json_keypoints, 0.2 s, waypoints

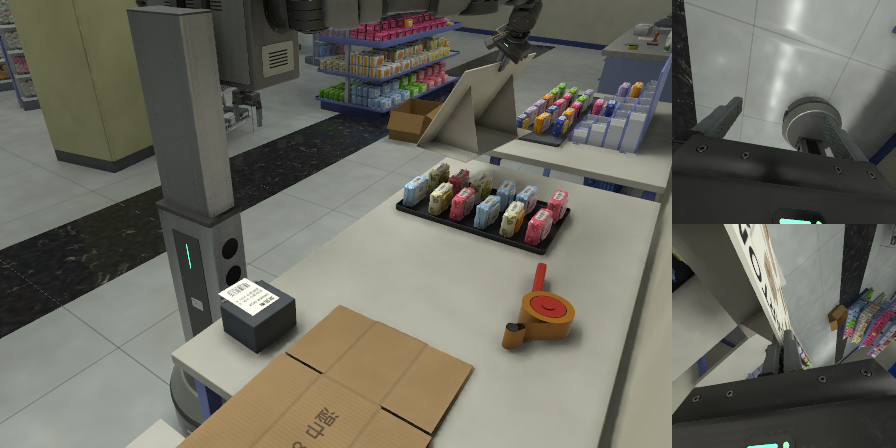R 682 -543 1200, 52 34 -79, 20 84 50, 3. L 504 382 911, 0 0 -100, 0 -100 0, 110. Base. Camera -868 -943 1494, 73 48 -49, 55 -84 0
{"right": {"points": [620.0, -583.4, 1293.8, 679.9, -552.3, 1193.9, 684.5, -533.1, 1205.2]}, "left": {"points": [503.7, 381.5, 1031.0, 503.6, 316.5, 911.0, 503.6, 446.5, 911.1]}, "base": [0.0, 0.0, 0.000]}

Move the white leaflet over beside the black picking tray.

{"right": {"points": [642.1, -575.4, 1295.2, 708.7, -559.7, 1196.1, 717.2, -544.3, 1206.4]}, "left": {"points": [504.1, 382.7, 1030.3, 504.0, 317.7, 910.3, 504.0, 447.7, 910.3]}}
